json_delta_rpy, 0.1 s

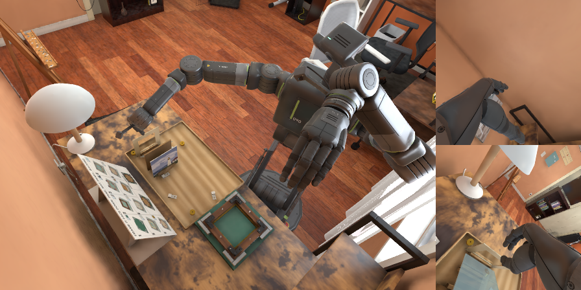R 415 -622 176, -20 5 -98, -25 -97 0, 18, tips 15 30 124, 23 63 125, 6 63 125, -10 40 66, -21 39 60. L 569 38 710, 59 0 -81, -81 0 -59, 96, tips 15 12 123, 21 -106 124, 4 -106 125, -13 -107 122, -28 -104 102. Base. Camera 893 35 1145, -53 -27 -81, -56 82 8

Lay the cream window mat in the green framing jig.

{"right": {"position": {"x": 0.2, "y": 1.1, "z": -3.3}}}
